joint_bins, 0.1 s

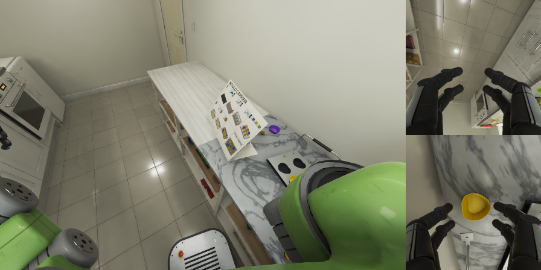R joints 89 61 15 17 142 114 -47, 92 -823 66, 0 0 -100, -18 98 0, 72, tips 18 -44 147, 18 44 146, -18 44 147, -18 -44 147. L joints 38 42 68 21 57 -144 -44, 555 563 326, 27 21 -94, -47 88 6, 38, tips 18 27 146, 18 -27 147, -18 -26 146, -18 26 146. Torso joints 698. Base. Head -17 49. Camera 107 -24 682, 63 -19 -75, -29 -96 0

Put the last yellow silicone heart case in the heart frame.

129 122 128 132 131 123 130 146 128 128 128 128 128 128 128 128 128 128 128 128 128 128 128 128 128 128 128 77 128 128 128 128 128 128 128 128 128 128 128 128 128 128 128 128 128 128
